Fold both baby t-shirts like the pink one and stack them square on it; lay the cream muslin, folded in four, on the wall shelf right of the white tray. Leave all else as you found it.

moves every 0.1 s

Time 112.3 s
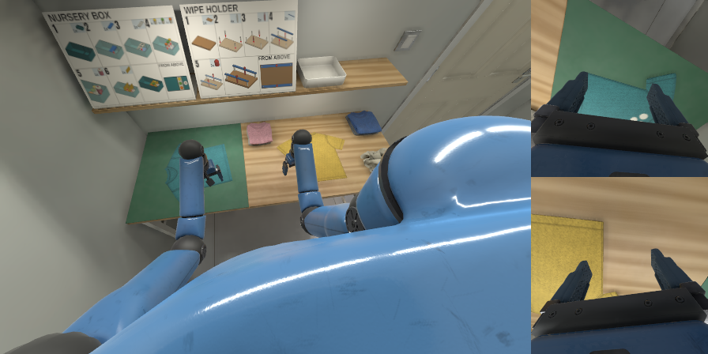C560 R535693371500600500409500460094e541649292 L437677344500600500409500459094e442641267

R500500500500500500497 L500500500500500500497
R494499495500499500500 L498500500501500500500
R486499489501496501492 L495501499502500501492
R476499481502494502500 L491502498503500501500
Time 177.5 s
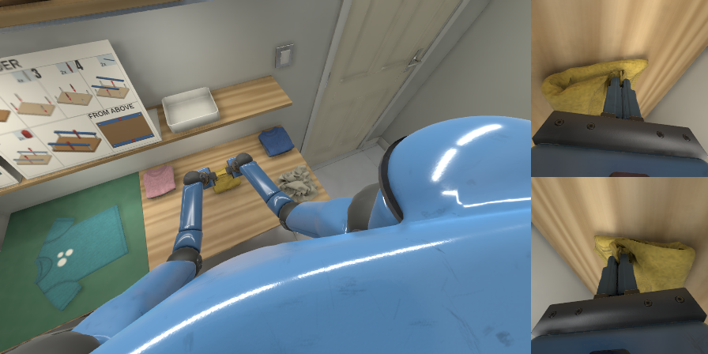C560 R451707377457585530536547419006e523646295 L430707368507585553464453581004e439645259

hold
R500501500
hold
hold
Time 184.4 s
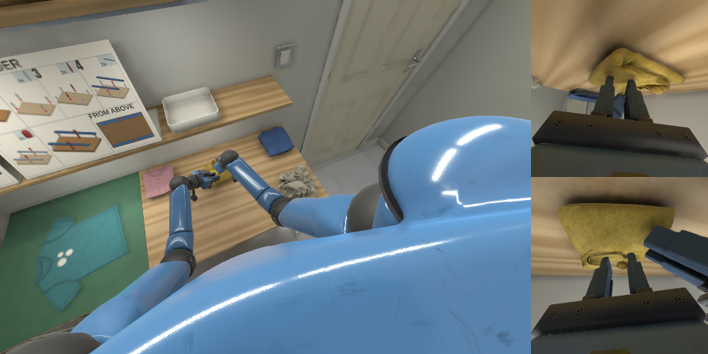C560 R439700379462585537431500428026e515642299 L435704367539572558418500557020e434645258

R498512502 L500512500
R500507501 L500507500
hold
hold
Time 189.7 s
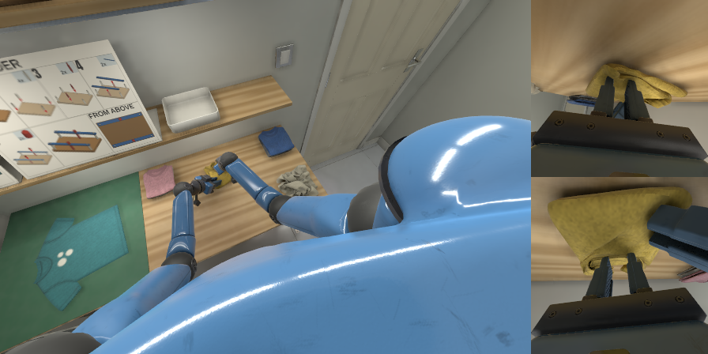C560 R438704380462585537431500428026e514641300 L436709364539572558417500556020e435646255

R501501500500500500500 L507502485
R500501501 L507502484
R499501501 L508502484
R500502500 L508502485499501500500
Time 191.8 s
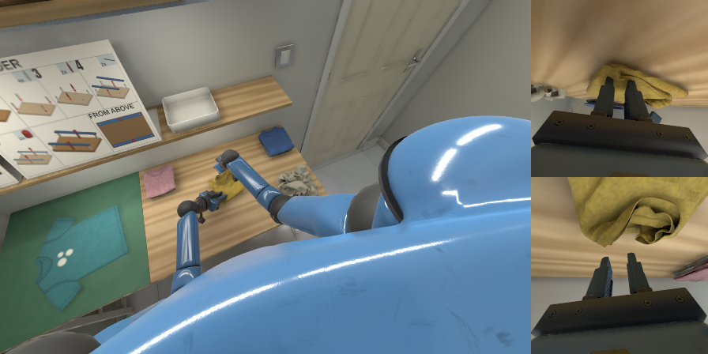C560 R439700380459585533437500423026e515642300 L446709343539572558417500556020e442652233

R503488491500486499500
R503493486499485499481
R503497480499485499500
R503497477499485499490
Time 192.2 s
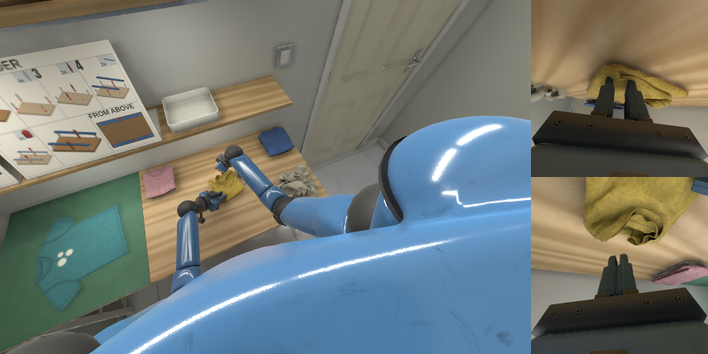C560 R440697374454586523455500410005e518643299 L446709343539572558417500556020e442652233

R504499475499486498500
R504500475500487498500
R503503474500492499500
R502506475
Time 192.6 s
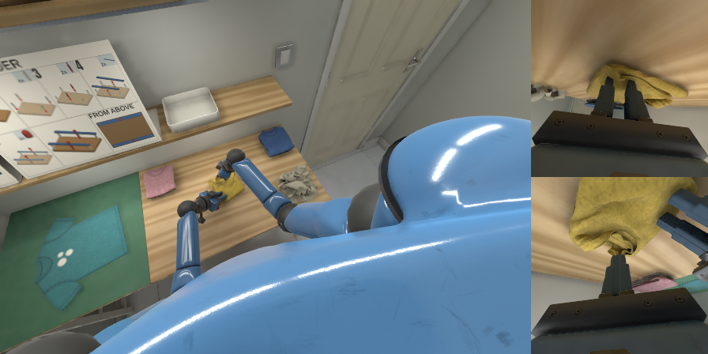C560 R442697363452587514472500404000e521646293 L446709343539572558417500556020e442652233

R501510479
R499513486
R497516493
R494516501
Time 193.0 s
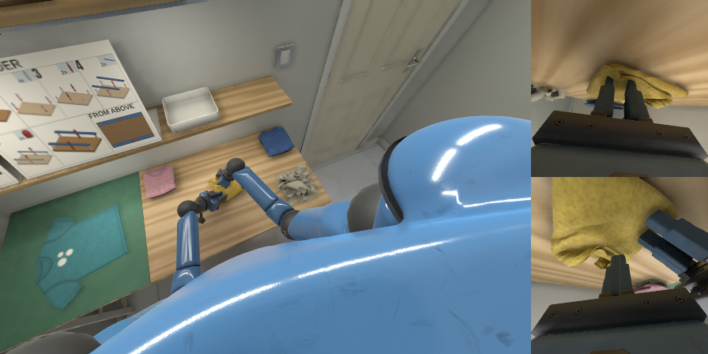C560 R441702356452587514472500404000e523648289 L446709343539572558417500556020e442652233

R489511511
R486505519
R486503522
R486503521
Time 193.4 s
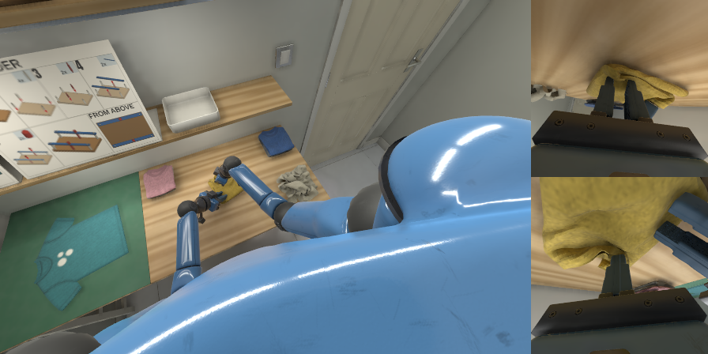C560 R436706363452587514472500404000e517644296 L446709343539572558417500556020e442652233

R487502521
R488502522
R488502524
R488501524
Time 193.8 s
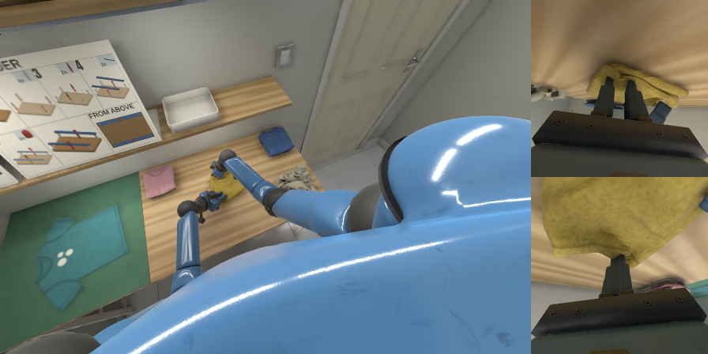C560 R431707371452587514472500404000e509636306 L446709343539572558417500556020e442652233

R492499518
R498497510500500500500
R508490503
R516482500
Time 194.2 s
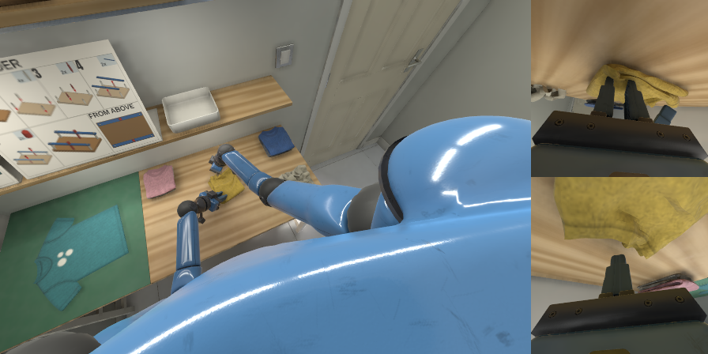C560 R430705378452587514472500404000e507633311 L446709343539572558417500556020e442652233

R520483498
R521486498
R520488498
R519489498
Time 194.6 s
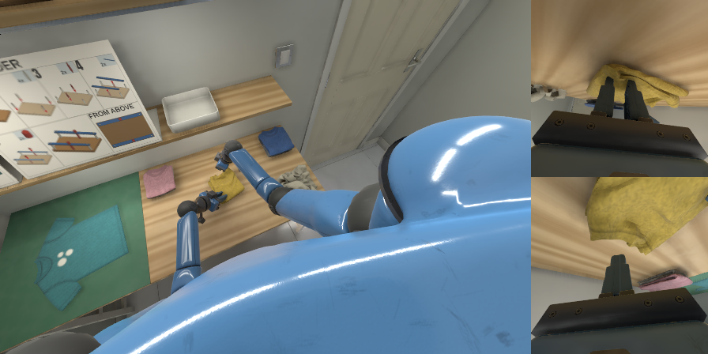C560 R438698377452587514472500404000e514639306 L446709343539572558417500556020e442652233

R520491498
R522492497
R522492497
R522492498
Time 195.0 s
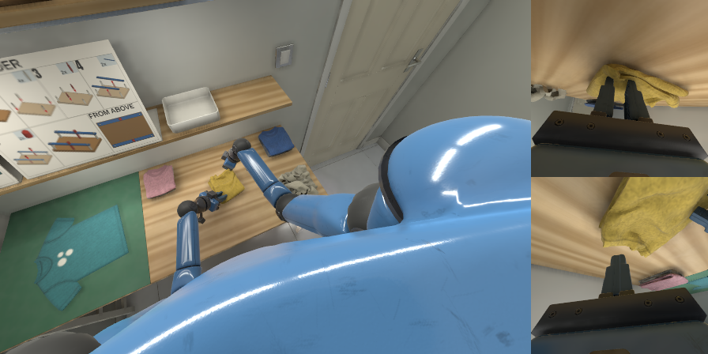C560 R447695376452587514472500404000e521643301 L446709343539572558417500556020e442652233

R523493498
R524495497
R524496497
R524497497
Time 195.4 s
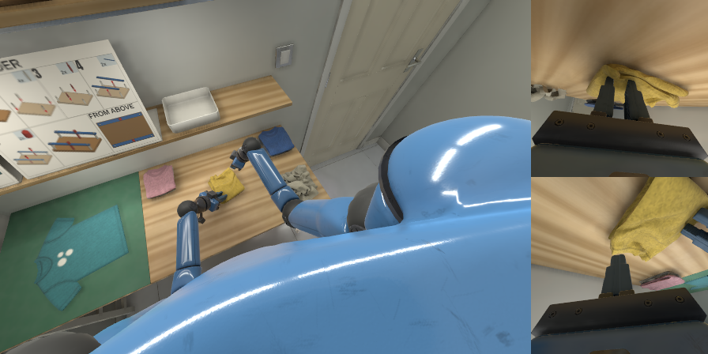C560 R459692375452587514472500404000e526646297 L446709343539572558417500556020e442652233

R520498498
R513499498
R506500499
hold
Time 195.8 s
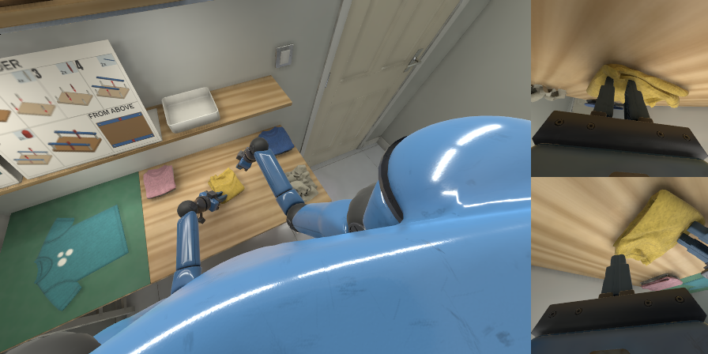C560 R465691374452587514472500404000e529647295 L446709343539572558417500556020e442652233

R500500500
R500500500
L500501499
L500496498
L499491498
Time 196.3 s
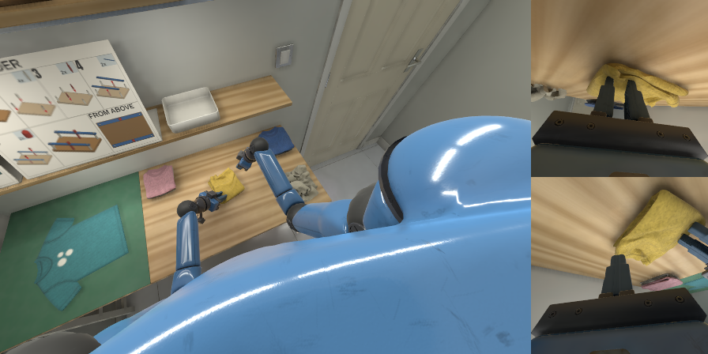C560 R465691374452587514472500404000e529647295 L446709342539572557417500556020e442652233

L499486498
L500484497500500501505
L502486496502500506500
L505489495504500512508
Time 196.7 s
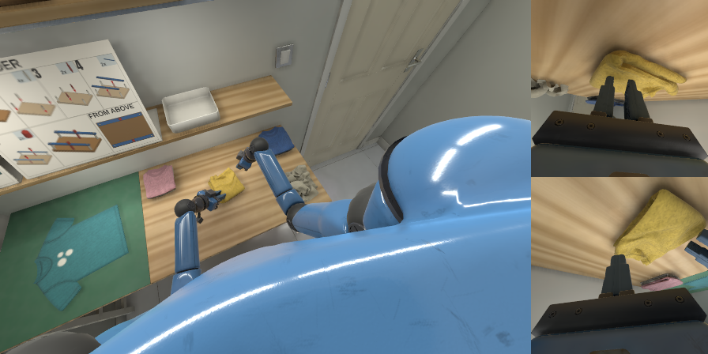C560 R465691374452587514472500404000e529647295 L446703341536573558417496556020e443652230

L509491493505500515500
L511493491505500516507
L512494491505500516500
L512495492505500516503
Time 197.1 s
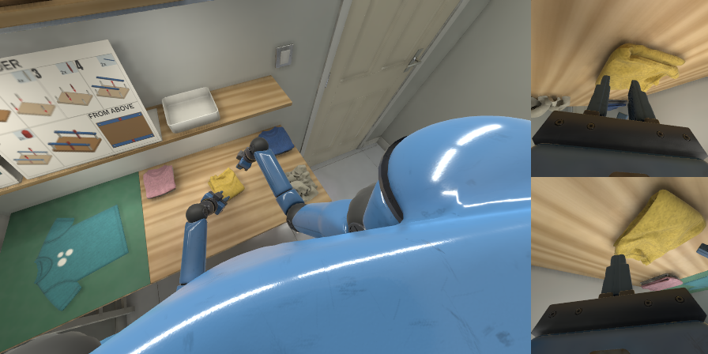C560 R465691374452587514472500404000e529647295 L449700338520575563420475555031e445652220

L511496494505500516500
L510497496505500516503
L509499500502500516500
L508501503498500516500
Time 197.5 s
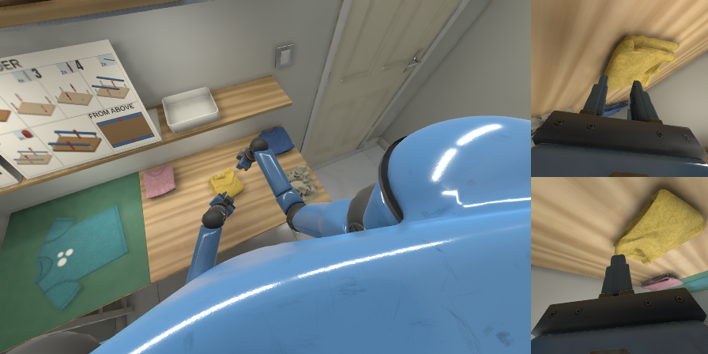C560 R465691374452587514472500404000e529647295 L455698336499573568431450553037e443652217

L507502504496499517500
L507503505496499517505
L506503505496499516500
L505504504495499516503
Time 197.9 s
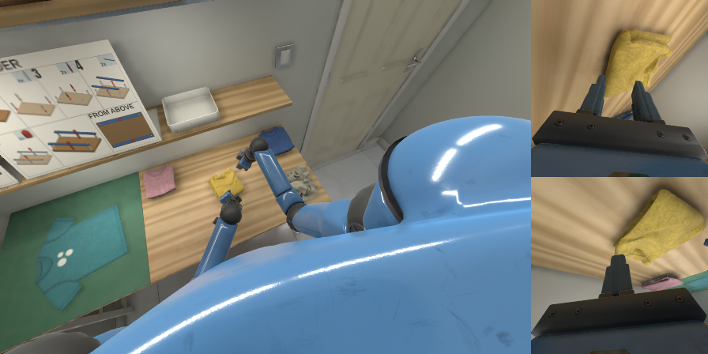C560 R465691374452587514472500404000e529647295 L458699338480574564445438555042e445652224

L504505504495498517500
L503505504496499516500
L500506505497499511500
L497509506498499506500
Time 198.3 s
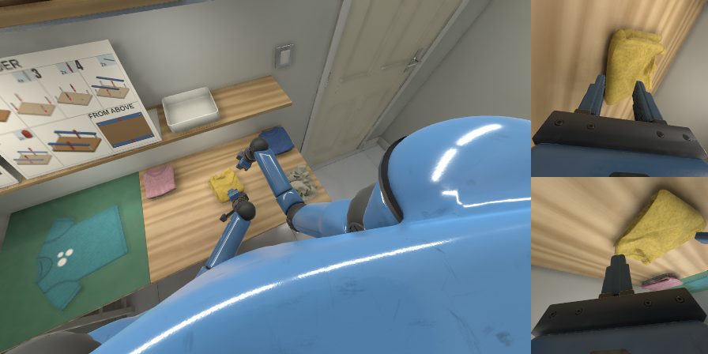C560 R465691374452587514472500404000e529647295 L458702340462571559459430558045e448652233

L495512509
L493513511
L492511509
L494508507
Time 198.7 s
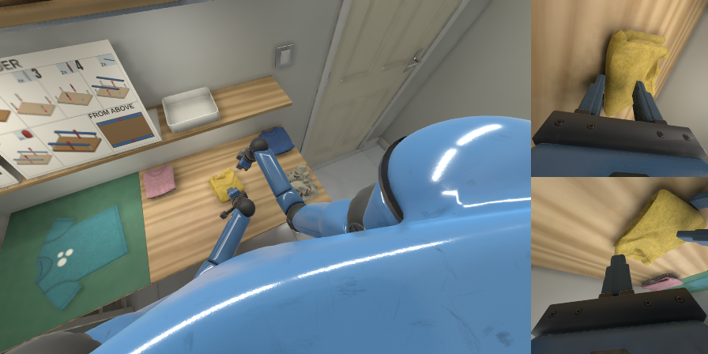C560 R465691374452587514472500404000e529647295 L456707344460571558460430559045e450651237

hold
hold
L499501500
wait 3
L499500500500500500496
hold
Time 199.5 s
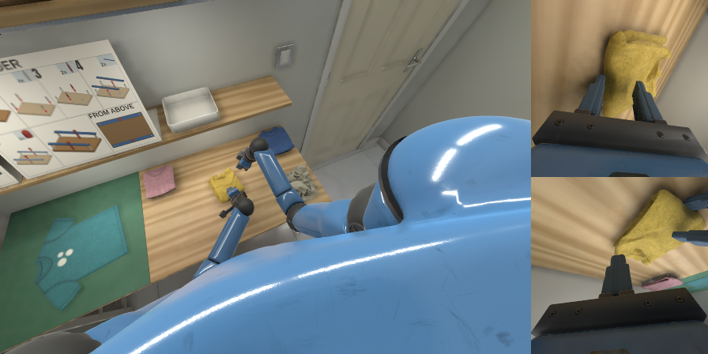C560 R465691374452587514472500404000e529647295 L455708345460571558460430559045e450651238

hold
hold
L501500500500500500495
L501501499
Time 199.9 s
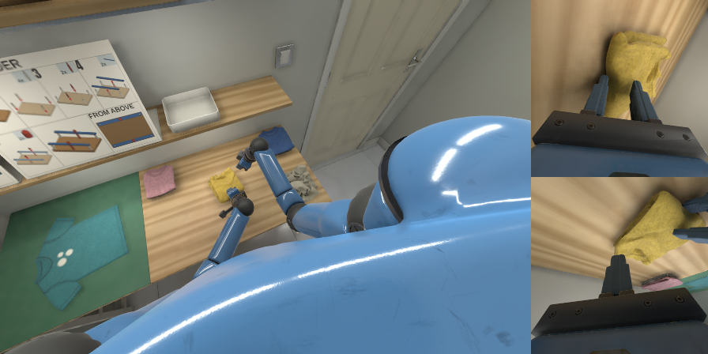C560 R465691374452587514472500404000e529647295 L455708345460571558460430559036e450651238

L501501499500500500492
L501502498500500500494
L501502498501500500496
L501502499
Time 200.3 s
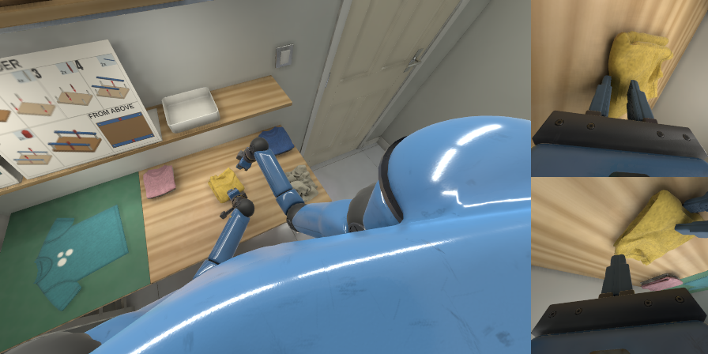C560 R465691374452587514472500404000e529647295 L455709344460571558460430558028e450651237

L501501500500500500490
L500501501500500500490
L500502501500500500490
L500502500
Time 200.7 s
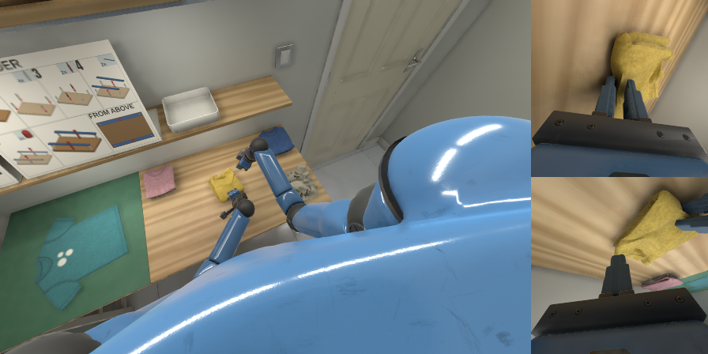C560 R465691374452587514472500404000e529647295 L456710345460571558460429558018e450651238

L500502500500500500491
L499502500
L499502500500500500490
L500502500500500500495
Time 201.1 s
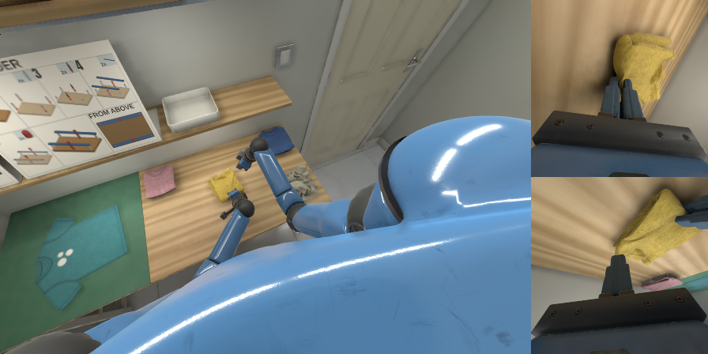C560 R465691374452587514472500404000e529647295 L455711345460571558460429558009e450651238

L500502500
hold
hold
hold
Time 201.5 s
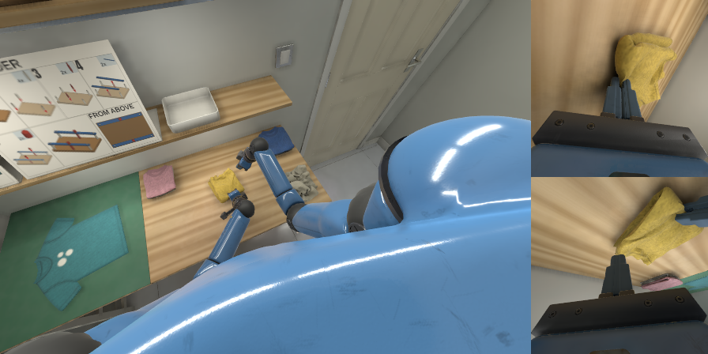C560 R465691374452587514472500404000e529647295 L455711345460571558460429558005e450651238

hold
hold
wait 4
R504499501500499500500 L500495501499501499500
R509498501500498501500 L499489501498501499500
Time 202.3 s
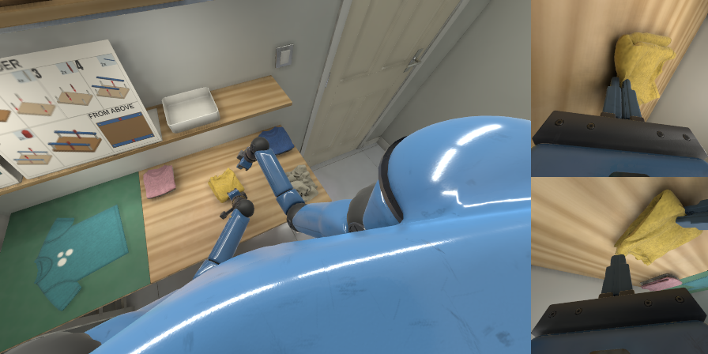C560 R466691374452587513473500404000e529647295 L456710345461572558460430559005e450651238

R514497501500498501500 L499483501498501499500
R517496501500497501500 L500479502498502499500
R518496500500497502500 L500477501497502499500
R517497500501497502500 L500477501497501498500
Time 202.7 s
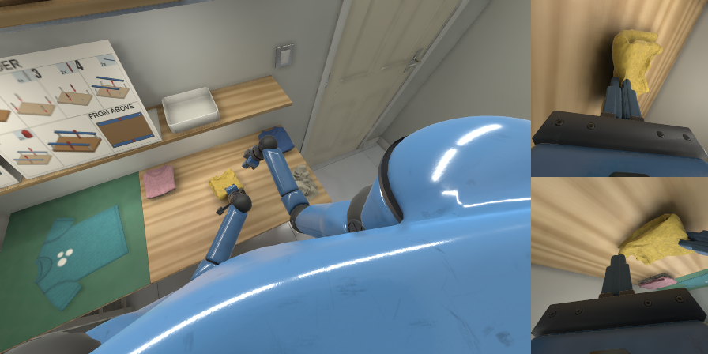C560 R473689374450586512477500403000e532648294 L455702345464574556460433563005e449651237

R517497499501497501500 L500477501497501498500
R517496499500497501500 L499478501497502498500
R517496498500496501500 L499478500496503498500
R517497496500497502500 L500477499495503498500
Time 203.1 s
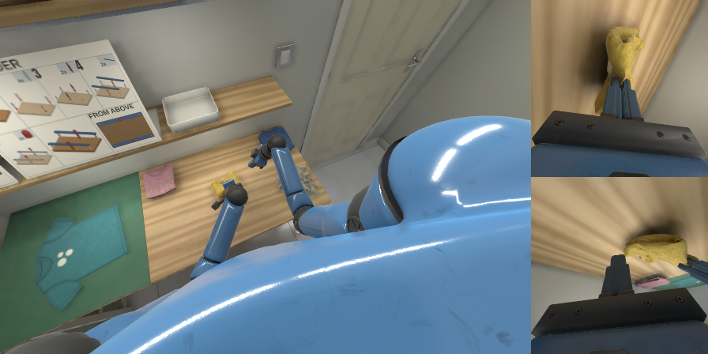C560 R481688374447584509483500402000e535648293 L455691345469579553460439568005e449651238

R517497495500497502500 L499477498494503497500
R517496494500497502500 L498478497494503497500
R517496494500497502500 L499478497495503497500
R515497494500497502500 L498478497495503497500
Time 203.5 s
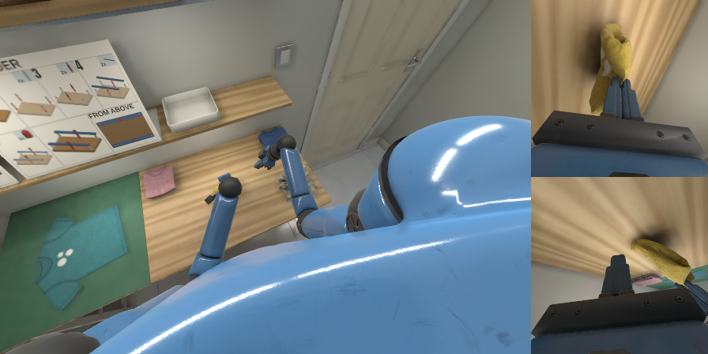C560 R489686371444582507487500401000e538649290 L454681344475584547461446575005e449651241

R513497494500496502500 L497478497495502497500
R512497495501496502500 L497478497495502496500
R510498495501497502500 L496479496495501496500
R509498495500497502500 L494479495496501496500
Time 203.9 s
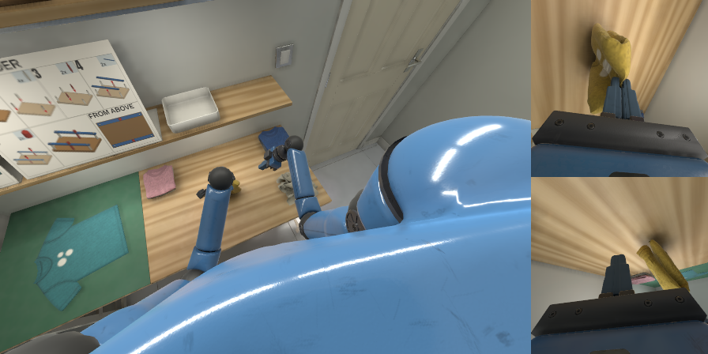C560 R494685369441580505492500400000e540650288 L453671342481589542460454579005e449650245

R509498494500496502500 L493479495496501495500
R508498495500496502500 L493480495496500496500
R505498496500497501500 L493485495497500497500
R503499498500498501500 L495490497498500498500
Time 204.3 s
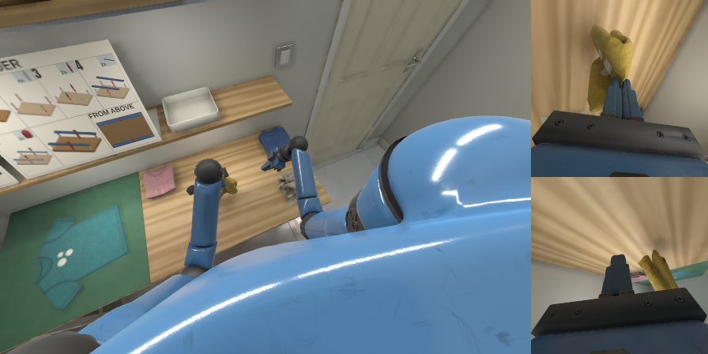C560 R497684367439579502498500400000e541650287 L450664340487592537458461582005e448649249

R501499499 L498495499499500499500
L500498500
hold
hold
